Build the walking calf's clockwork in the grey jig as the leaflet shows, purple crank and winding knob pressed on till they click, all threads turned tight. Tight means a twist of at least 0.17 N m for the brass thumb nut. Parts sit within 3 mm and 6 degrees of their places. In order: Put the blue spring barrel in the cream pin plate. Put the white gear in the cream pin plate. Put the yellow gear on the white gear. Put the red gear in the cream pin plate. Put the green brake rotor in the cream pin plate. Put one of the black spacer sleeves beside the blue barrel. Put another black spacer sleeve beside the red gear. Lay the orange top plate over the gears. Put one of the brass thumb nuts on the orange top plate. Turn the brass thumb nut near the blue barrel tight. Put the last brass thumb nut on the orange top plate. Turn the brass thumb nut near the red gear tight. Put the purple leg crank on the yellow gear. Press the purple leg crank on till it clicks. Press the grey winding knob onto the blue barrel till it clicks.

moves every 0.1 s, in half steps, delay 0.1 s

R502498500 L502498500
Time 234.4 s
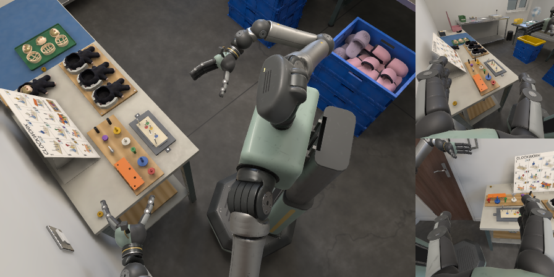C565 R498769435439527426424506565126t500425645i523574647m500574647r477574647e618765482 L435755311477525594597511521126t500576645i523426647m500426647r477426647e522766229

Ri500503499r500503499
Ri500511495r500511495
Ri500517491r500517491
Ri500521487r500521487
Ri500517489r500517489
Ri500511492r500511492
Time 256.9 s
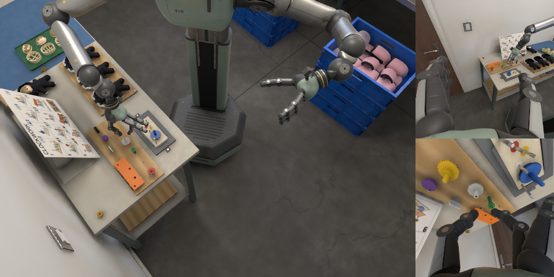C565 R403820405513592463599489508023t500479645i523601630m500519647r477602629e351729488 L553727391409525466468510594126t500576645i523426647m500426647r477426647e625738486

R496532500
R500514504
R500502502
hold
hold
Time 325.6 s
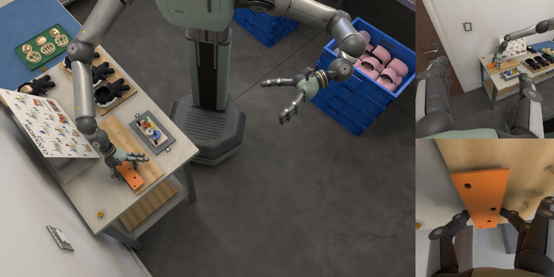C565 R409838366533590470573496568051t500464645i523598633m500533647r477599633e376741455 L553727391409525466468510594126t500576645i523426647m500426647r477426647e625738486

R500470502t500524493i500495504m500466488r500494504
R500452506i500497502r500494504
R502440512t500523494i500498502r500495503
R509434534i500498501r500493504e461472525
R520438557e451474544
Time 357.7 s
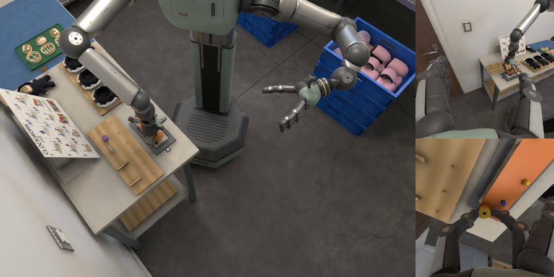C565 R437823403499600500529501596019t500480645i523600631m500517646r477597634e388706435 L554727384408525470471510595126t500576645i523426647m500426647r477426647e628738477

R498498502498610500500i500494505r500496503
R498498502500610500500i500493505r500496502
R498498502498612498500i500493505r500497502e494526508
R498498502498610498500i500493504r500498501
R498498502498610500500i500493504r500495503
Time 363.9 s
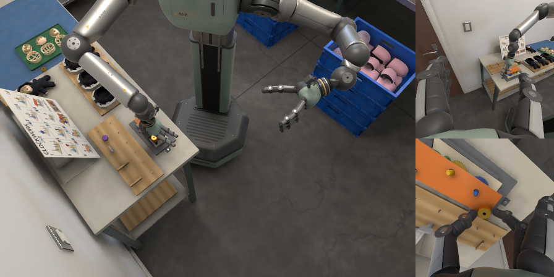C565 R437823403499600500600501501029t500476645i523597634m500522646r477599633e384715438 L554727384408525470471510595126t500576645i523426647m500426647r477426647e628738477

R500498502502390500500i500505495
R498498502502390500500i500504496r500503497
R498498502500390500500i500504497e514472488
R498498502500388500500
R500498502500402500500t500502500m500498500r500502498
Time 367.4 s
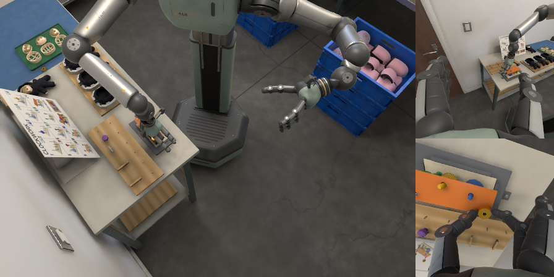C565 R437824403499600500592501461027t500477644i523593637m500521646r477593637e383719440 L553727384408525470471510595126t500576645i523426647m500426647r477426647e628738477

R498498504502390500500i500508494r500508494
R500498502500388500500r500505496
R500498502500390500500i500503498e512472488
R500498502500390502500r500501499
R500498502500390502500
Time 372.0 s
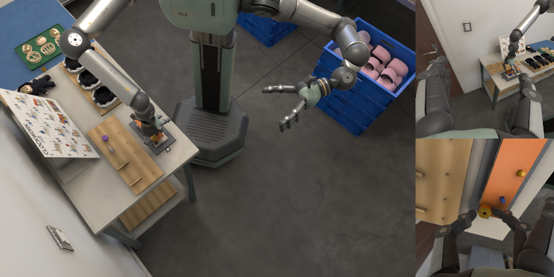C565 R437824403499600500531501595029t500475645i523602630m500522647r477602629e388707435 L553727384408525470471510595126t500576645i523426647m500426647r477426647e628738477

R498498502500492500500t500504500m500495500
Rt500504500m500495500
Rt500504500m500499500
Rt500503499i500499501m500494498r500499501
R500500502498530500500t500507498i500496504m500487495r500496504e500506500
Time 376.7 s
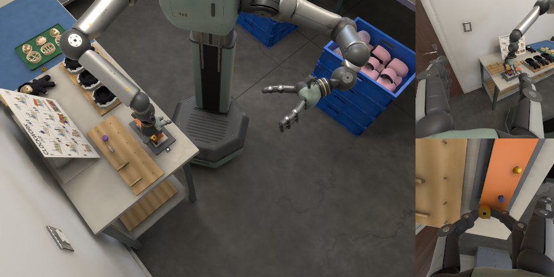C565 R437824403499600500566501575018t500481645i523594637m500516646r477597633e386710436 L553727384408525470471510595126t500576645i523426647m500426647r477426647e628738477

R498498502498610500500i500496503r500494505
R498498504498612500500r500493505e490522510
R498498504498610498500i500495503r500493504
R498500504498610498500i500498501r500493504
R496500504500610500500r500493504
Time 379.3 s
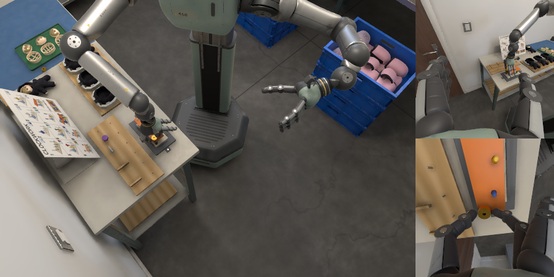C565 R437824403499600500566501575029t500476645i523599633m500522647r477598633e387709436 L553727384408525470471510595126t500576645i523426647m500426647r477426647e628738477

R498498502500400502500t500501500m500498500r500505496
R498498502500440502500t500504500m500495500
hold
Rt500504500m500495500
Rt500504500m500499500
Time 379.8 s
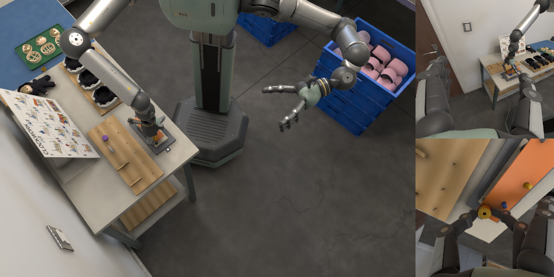C565 R437824403498600500514500599023t500478645i523599633m500519647r477601631e388706434 L553727384408525470471510595126t500576645i523426647m500426647r477426647e628738477

Rt500502499i500504497m500495498
R500498502500510498500t500506498i500501499m500488496r500499501
R500500502500550498500t500511496i500497502m500481492r500495504e498512502
R498498502498592500500t500512496i500494505m500481492r500492506
R498498502498610500500t500513495i500494505m500482492r500493506
R498498502498608498500i500494505m500482493r500494505e490528510
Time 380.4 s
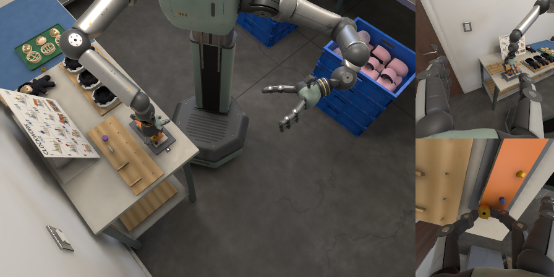C565 R437824403499600500549501587018t500480645i523597634m500516646r477597634e387709435 L553727384408525470471510595126t500576645i523426647m500426647r477426647e628738477

R498498502498610500500i500494504r500493504
R498498504500612500500i500495503
R498500504500612498500e494524508
R498500504498612500500t500512496i500495503r500502499
R498498504498612500500i500494504
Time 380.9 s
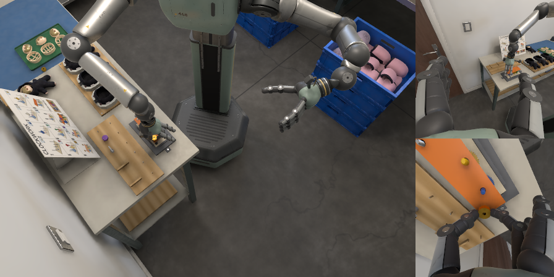C565 R437824403499600500600501493018t500481644i523589640m500516646r477584643e384717439 L554727384408525470471510595126t500576645i523426647m500426647r477426647e628738477

R498498504498612500500
R498500504498610500500e498522508
R498498502500600498500t500508497i500499500m500487495r500501500
R498498504500562498500t500502499i500501499m500496499r500499501
Rt500499500i500502499m500501500
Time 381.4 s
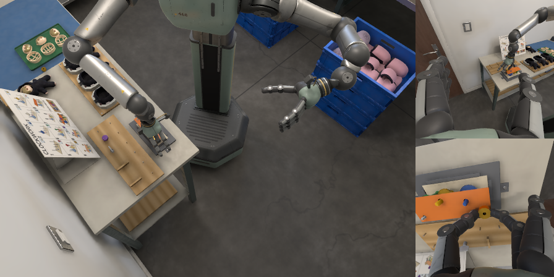C565 R437824403499600500555501417018t500481644i523583643m500516646r477588640e383722441 L553727384408525470471510595126t500576645i523426647m500426647r477426647e628738477

hold
Rt500499500
Rt500498500m500500499
Rt500496500m500502499
Rt500497500
Rt500499500
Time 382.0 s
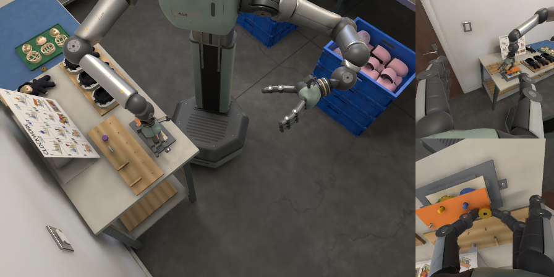C565 R437824403499600500548500412026t500477644i523585642m500520646r477587641e383723442 L553727384408525470471510595126t500576645i523426647m500426647r477426647e628738477

R500498500500468500500i500504497m500502500r500503498
R500498500500422500500t500499500i500510493r500509494
R500500502500396500500i500512491r500508494e506474488
R498500504500390502500i500510492m500501501r500506495
R498498502500388502500i500509493r500504497
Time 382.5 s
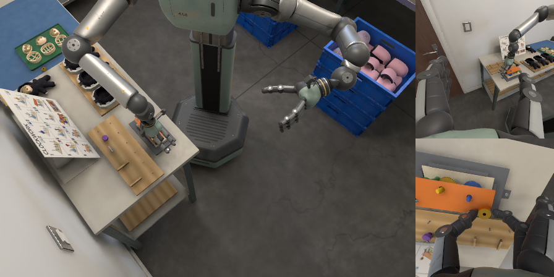C565 R437824403499600500593501462029t500476645i523596635m500522646r477593637e384719439 L553727384408525470471510595126t500576645i523426647m500426647r477426647e628738477

R500498502502390500500r500505496
R498498502502390500500i500504497e510472488
R498498502502390500500i500501499r500508493
R500498502500390500500r500508493
R500500502500390500500
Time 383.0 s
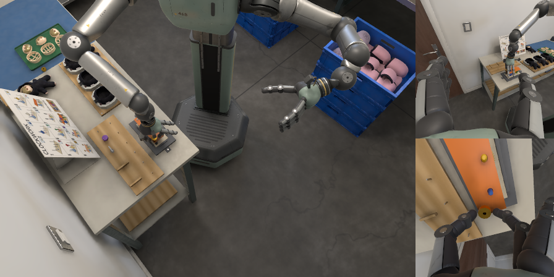C565 R437824403499600500580501560029t500476645i523601630m500523647r477598633e386712437 L553727384408525470471510595126t500576645i523426647m500426647r477426647e628737477

R500498502500386500500i500502498r500504496e516470485
R498498502502388500500i500502498m500499500r500503497
R498498502502422500500t500503501m500495500
R498498502500468500500t500504501m500494500
Rt500504500m500494500
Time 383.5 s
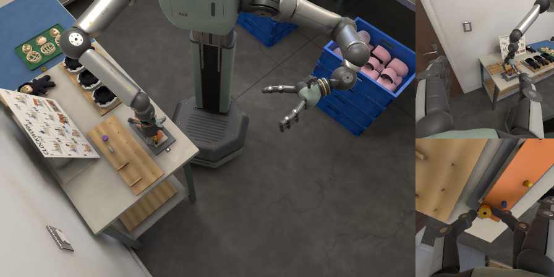C565 R437824403499600500514500599025t500478645i523600631m500520647r477599632e388706434 L554727384408525470471510595126t500576645i523426647m500426647r477426647e628738477

Rt500506500m500495500
Rt500503499m500495498
R500500502500502500500t500508497i500500499m500488495r500501499
R500500502498534500500t500512495i500497503m500481491r500498502
R498498502498578500500t500513495i500494505m500480492r500495504
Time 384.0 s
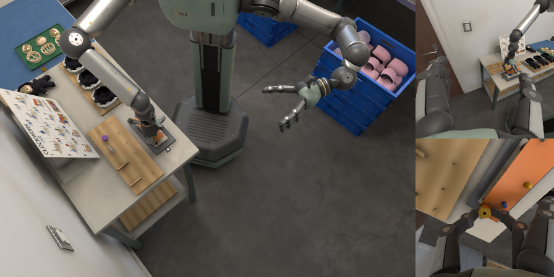C565 R437824403499600500524500597019t500481645i523598634m500517646r477597634e388707435 L554727384408525470471510595126t500576645i523426647m500426647r477426647e628738477

R498498502498604500500t500513495i500494505r500494504e488524510
R498498504498612500500i500494504r500494504
R498498504500612498500i500495503r500494504
R498500502500612498500i500496503r500493504e494526508
R498500502498610500500i500494504r500493504
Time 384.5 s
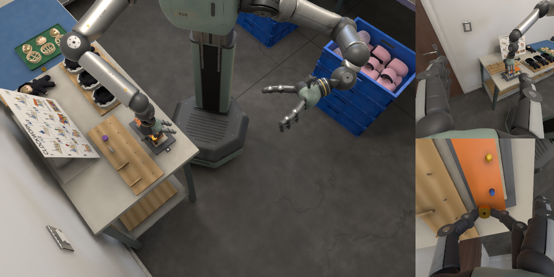C565 R437824403499600500595501532018t500481645i523590639m500516646r477588640e385714438 L553727384408525470471510595126t500576645i523426647m500426647r477426647e628738477

R498498504498612500500
R498498504498612500500i500499501r500495503e496524508
R498500502500610500500i500500499r500495502
R498500502500612500500
R498498504498610500500t500511496m500483493
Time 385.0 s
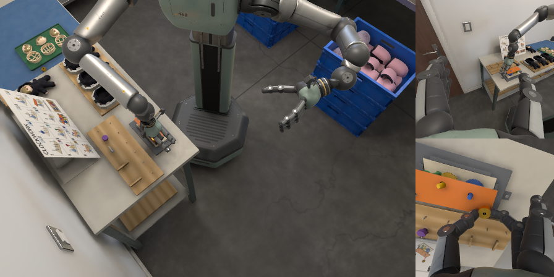C565 R437824403499600500575501434018t500481645i523585642m500516646r477580644e383721440 L553727384408525470471510595126t500576645i523426647m500426647r477426647e628738477

R498498504498578500500t500505498i500501500m500492497r500501500e498514506
R500498502498536498500t500499500i500498502m500499500r500503499
R500498502i500499501m500501500
R500498502500500500500t500499500i500500501
Rt500499500m500501500
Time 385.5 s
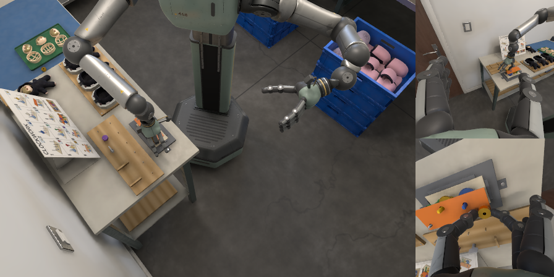C565 R437824403499600500547500412022t500479645i523585642m500518647r477582643e383723442 L553727384408525470471510595126t500576645i523426647m500426647r477426647e628738477

Rt500498500m500501500
Rt500496500m500503500
hold
Rt500498500i500504497m500503500r500506497
R498500504500482500500i500511492r500513492
R498500504500440500500r500513491
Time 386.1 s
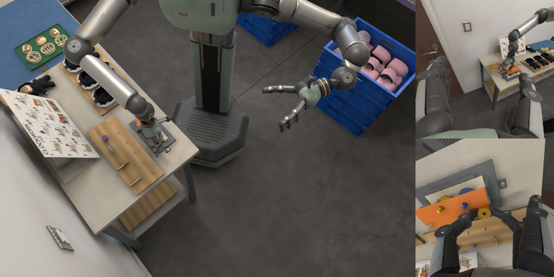C565 R437824403499600500547501412028t500475645i523586642m500521647r477583643e383723441 L553727384408525470471510595126t500576645i523426647m500426647r477426647e628738477

R500498502500404500500r500511492e508480488
R500498502502392500500i500513490r500509493
R498498502502388500500i500510492r500507494
R498498502500390500500i500509493e508472488
R498498502500388500500i500504496
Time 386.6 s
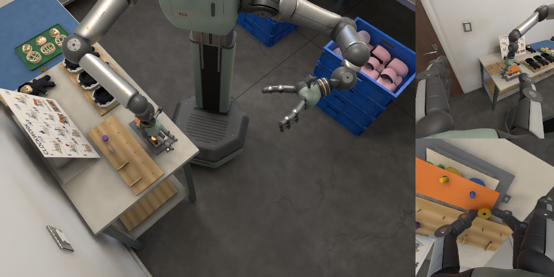C565 R437824403499600500599501485029t500475645i523599632m500522647r477600631e384717439 L554727384408525470471510595126t500576645i523426647m500426647r477426647e628738477

R498498502500390500500i500502498r500502499
R500498504502390500500i500503497
R500498502502388500500e514468486
R500498502500388500500
R500498502500390500500
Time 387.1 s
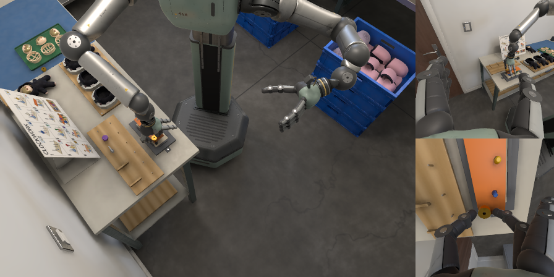C565 R437824403499600500571500570029t500475645i523600632m500522647r477603629e386711436 L553727384408525470471510595126t500576645i523426647m500426647r477426647e628738477

R498498504500406502500t500503500i500503498m500497500
R498498502500448500500t500505500m500494500
R498500502500484500500t500505500
R498500502500500500500t500505500m500494500
Rt500501500m500497499
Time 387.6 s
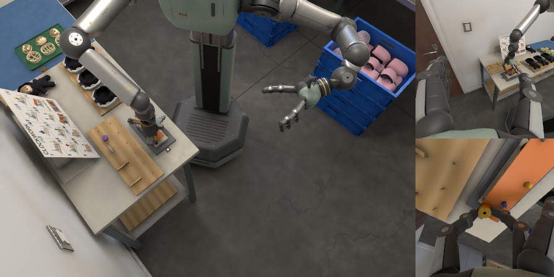C565 R437824403499600500514500599023t500479645i523602630m500519647r477603629e388707434 L553727384408525470471510595126t500576645i523426647m500426647r477426647e629738477

Rt500505498i500498502m500490496r500498502
R498498502500518500500t500510496i500494505m500483493r500495504
R498498502498560500500t500513495m500480492r500494505e498512502
R498498502498594500500i500494505r500494505
R498498502498608498500t500513495i500494505r500494505
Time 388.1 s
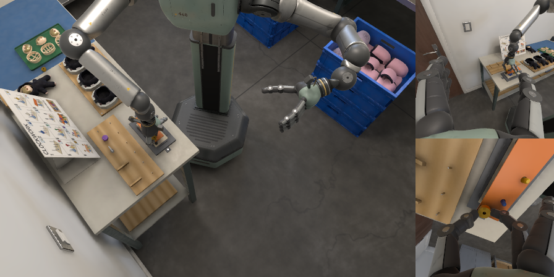C565 R437824403498600500543501590018t500480645i523597633m500516646r477598633e387709435 L553727384408525470471510595126t500576645i523426647m500426647r477426647e629738477

R498498504498612498500i500493505r500494505
R498498504498612500500i500493505r500493505e494524508
R498500504500610500500
R496500502500612500500i500494503
R496498504498610500500r500497502
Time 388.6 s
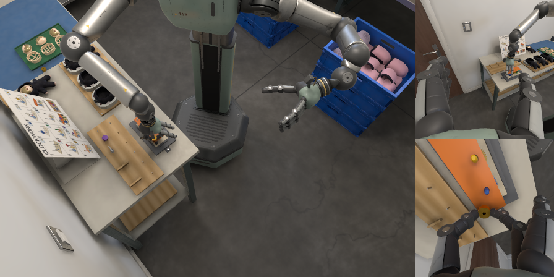C565 R437824403499600500600501509018t500480644i523589640m500516646r477589640e384717439 L554727384408525470471510595126t500576645i523426647m500426647r477426647e628738477

R496498504498612500500e496522508
R498498504498610498500i500494503
R498498504498610500500
R498498504500594500500t500508498i500497502m500488496
R498498504500552500500t500501500i500502499m500498500r500501500
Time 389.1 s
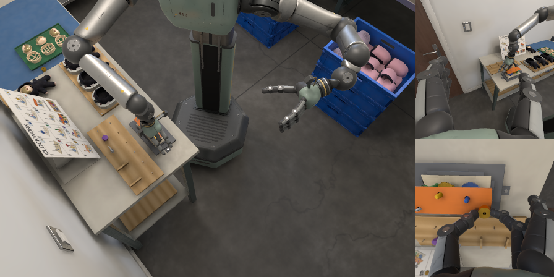C565 R437824403499600500560501420018t500481644i523581644m500516646r477587641e383723441 L553727384408525470471510595126t500576645i523426647m500426647r477426647e628738477

Rt500499500i500504498m500500499
Rm500500499
R498500502500500500500t500498499m500500499
Rt500498500
R500498502t500496500m500502500
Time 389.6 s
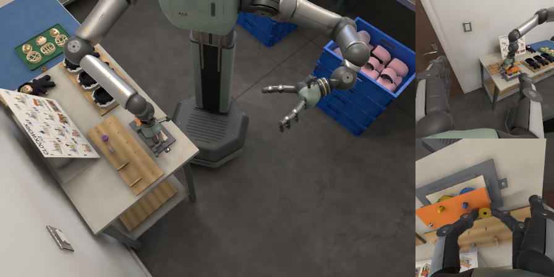C565 R437824403499600500547501412023t500479644i523584642m500519647r477586642e383724442 L553727384408525470471510595126t500576645i523426647m500426647r477426647e628738477

R500498502500496500500t500497500
R500498502500464500500t500499500m500502500e502486494
R500498502500426500500t500499500i500507496m500502500r500507495
R500498502500408500500i500512492
R500498502500406500500i500513491r500513490
R498498502502406500500i500511492r500512491e508476488
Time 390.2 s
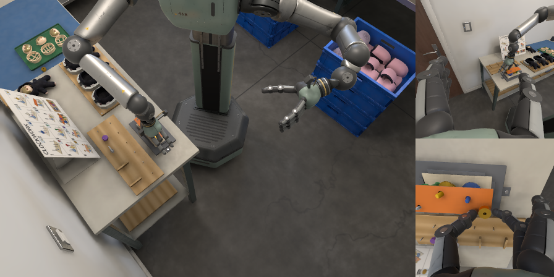C565 R437824403498600500586501449028t500476644i523592637m500522647r477589640e383720440 L554727384408525470471510595126t500576645i523426647m500426647r477426647e628738477

R498498502502404500500i500508494r500509493
R500498502500406500500
R500500502500404500500i500502498r500505496
R500500502502406500500r500505496e508476490
R498498502502404500500i500501499
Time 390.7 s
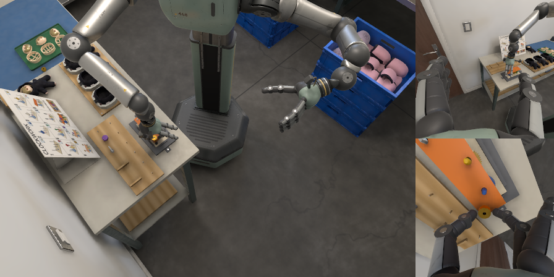C565 R437824403499600500594501535029t500476644i523601630m500522647r477600632e385714437 L553727384408525470471510595126t500576645i523426647m500426647r477426647e628738477

R500498502500404500500i500503497
R500498502500410500500i500502498m500498500e514476488
R498498502500442500500t500504501i500502498m500495500
R498498502500478500500m500495500
Rt500504500m500495500
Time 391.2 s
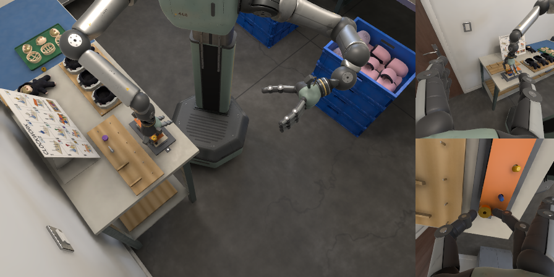C565 R437824403499600500549501587027t500477645i523600632m500521647r477602630e387709435 L553727384408525470471510595126t500576645i523426647m500426647r477426647e629738477

Rt500505500m500496500
Rt500504499i500502498m500493498
R498498502500504500500t500509497i500499501m500486495r500497502
R498500502500536500500t500512495i500496503m500480491r500494505
R498500502498574500500i500494505r500492506
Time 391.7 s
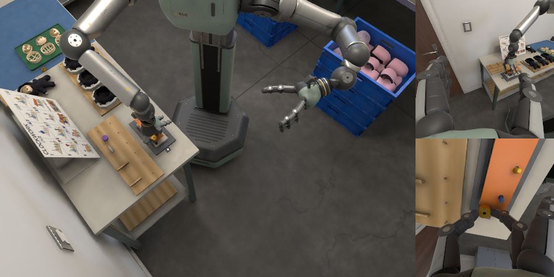C565 R437824403499600500551501586019t500480645i523599633m500517647r477599632e387709435 L553727384408525470471510595126t500576645i523426647m500426647r477426647e628738477

R498498502498592500500t500514495i500493505m500480492r500494504
R498498504498594498500i500493505r500496503e492518508
R500498504498596498500
R498498504500594500500i500494504r500501499
R498500502500596500500
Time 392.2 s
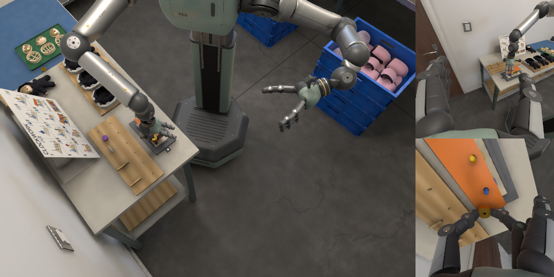C565 R437824403499600500600501508018t500481645i523589640m500517647r477589640e384716438 L553727384408525470471510595126t500576645i523426647m500426647r477426647e628738477

R498500502498594500500
R498498504498594500500t500513495i500498501r500497502
R498498504500596500500r500495503e498518506
R498500502500596500500
R498500502498590500500t500510496i500499500m500483493r500499501
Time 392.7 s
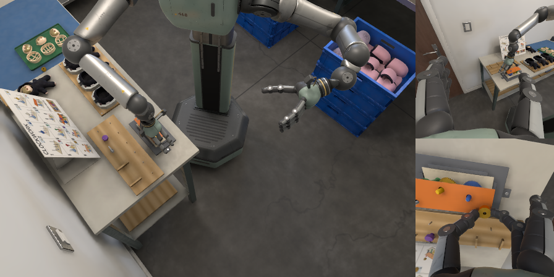C565 R437824403499600500569501428018t500481645i523585642m500517647r477585642e383722441 L553727384408525470471510595126t500576645i523426647m500426647r477426647e628738477

R500498504498560500500t500504499m500494498r500502499
Rt500499500i500501500m500501500
R500498502500504500500r500501499
Rt500499500
Rt500499500m500500499
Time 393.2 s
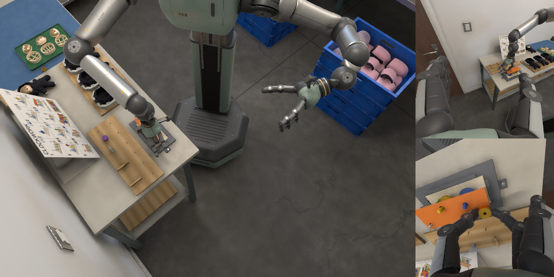C565 R437824403499600500547501412022t500480645i523587642m500519647r477584643e383724441 L553727384408525470471510595126t500576645i523426647m500426647r477426647e628738477

R498500502t500497500i500500499m500502500r500502499
Rt500495500i500499500m500505500r500502499
Rm500504500
Rt500498500i500508495r500508495
R498498502500478500500i500515489r500513491e502490496
R500498502500436500500r500511492
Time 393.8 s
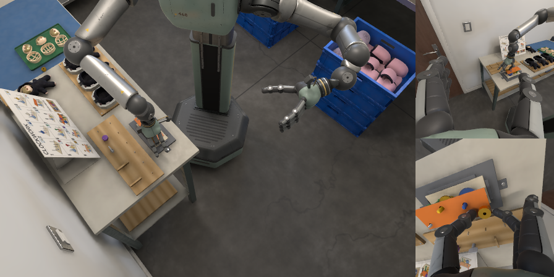C565 R437824403499600500548501412030t500475645i523582644m500523647r477586642e383724441 L553727384408525470471510595126t500576645i523426647m500426647r477426647e629738477

R500498502500406500500
R500500504502398500500r500504497e508480488
R500498502502398500500r500504497
R500500502500396500500i500513490
R498500502500396500500r500504496e510476488
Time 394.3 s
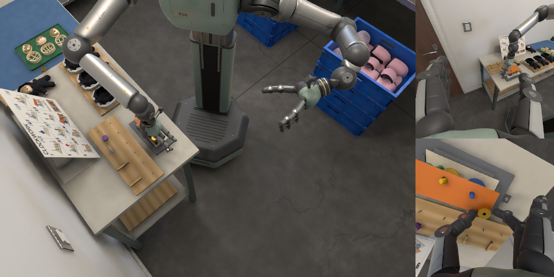C565 R437824403499600500598501482030t500475645i523592638m500523647r477597634e384718439 L554727384408525470471510595126t500576645i523426647m500426647r477426647e629738477

R498500502502398500500r500504496
R500498502502398500500i500504496
R500498502500396500500e512476488
R500500502500398500500i500501499
R500500502502400500500i500504497r500504497
